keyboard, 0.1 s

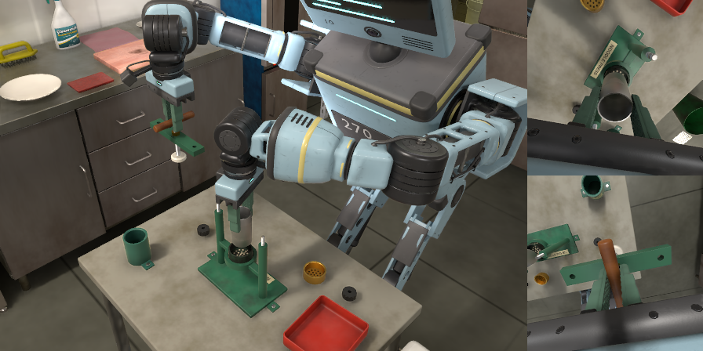R -196 562 943, 0 100 1, -68 -1 73, 16. L -43 673 752, 0 100 -1, -45 -1 -89, 41. Base. Camera 857, 0 60 80, 100 0 0

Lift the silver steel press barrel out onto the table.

R> x15 L> d12 f6 w15 x10
